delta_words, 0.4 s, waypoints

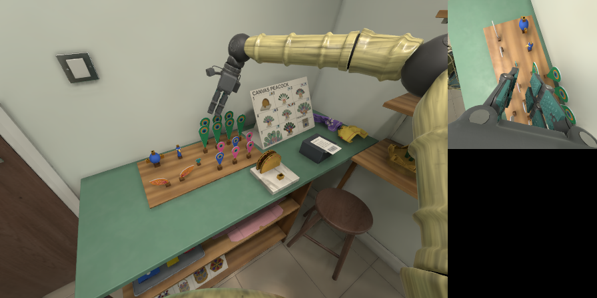R -34 329 662, -40 91 -10, 3 12 99, 26. Base. Head 0 39. Camera 595, 0 63 78, 100 0 0

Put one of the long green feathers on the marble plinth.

R right 13 down 27 away 62 tipaway 4 ccw 26 tipleft 7 B500500500
